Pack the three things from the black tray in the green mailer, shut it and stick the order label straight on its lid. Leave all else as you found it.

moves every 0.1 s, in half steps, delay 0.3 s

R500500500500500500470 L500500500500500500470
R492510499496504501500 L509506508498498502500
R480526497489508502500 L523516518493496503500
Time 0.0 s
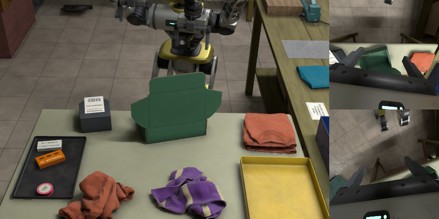C535 R466714722500600500597500475110e417678772 L526713661500600500597500475110e575678711

R466544494480514501500e458534521 L541526531489492504500e588498519
R453560492471520501500e444552529 L558536544487488506500e612508524
R447568491469522503500e440562531 L567542551485486508500e625526527
R447568491469524505500e444566529 L571546558483486507500e626544525
R455556493475520504500 L571548558481486507500e619558526
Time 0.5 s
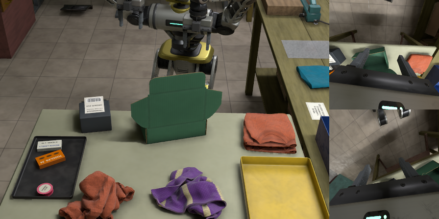C535 R459723720498599486594497466080e409684776 L534718667497600493598501481080e592677715

R468540495481514503500 L573548559483486507500e611568530
R482522497489508502500 L572544556483486507500e599580528
L568542554485486506500e584580530
R498502500 L554536543489488504500e563570527
R500500500500500500500 L540526531491492503500e541554521
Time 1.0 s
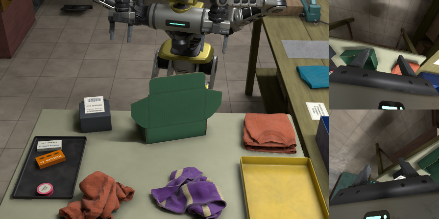C535 R449736719492594467588491453080e399697783 L553730682492596474600507494080e623694723

L523516518
hold
L502500500500500500500
L500500500
hold
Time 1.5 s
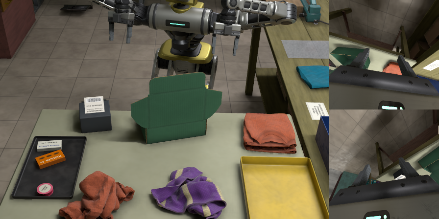C535 R449736719492594467588491453080e399697783 L563736690491594467600509499080e633706728

hold
R500496500 L498496500
R500486500e500486500 L500486500e498484498
R500478500e498478500 L500478500e500476498
R500480500e498480500 L500480500e500478500
hold
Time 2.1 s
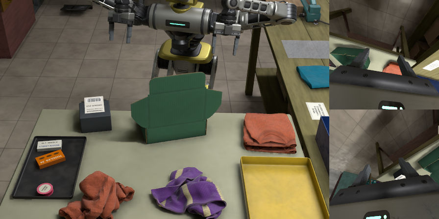C535 R449736719492594467588491453080e399697783 L563736690491594467600509500080e633706728

hold
hold
L500500500
hold
B501500498
